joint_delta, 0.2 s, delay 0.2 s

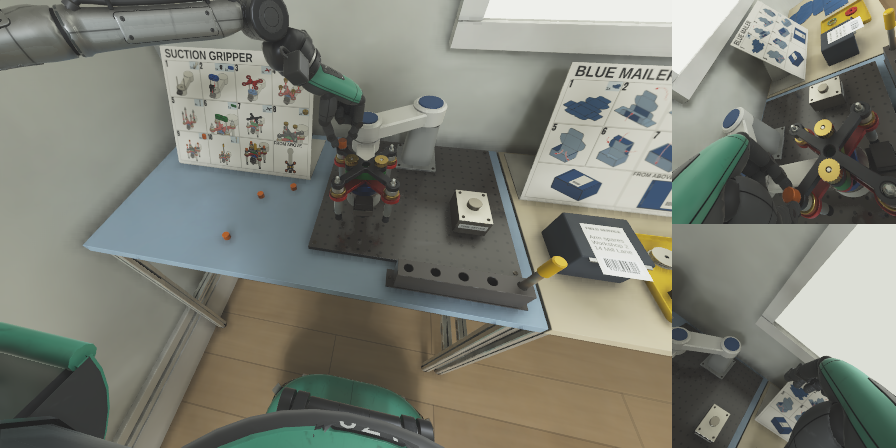R joints 117 44 -53 94 77 -115 42, 478 -213 498, 0 -1 -100, 100 0 0, 96, tips 15 -12 123, 21 106 124, 4 106 125, -13 107 122, -28 104 102. L joints 115 45 -106 94 112 -49 -18, 555 91 191, 0 0 -100, -49 87 0, 5, tips 15 -32 124, 16 -59 125, 7 -45 63, -10 -43 56, -22 -42 51. Torso joints 228. Base. Head 11 45. Camera 140 16 478, 59 14 -80, 19 -98 -3

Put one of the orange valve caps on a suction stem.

L501500501499501498500499t500501500i500499500m500500500r500500500l501501500 B500500500
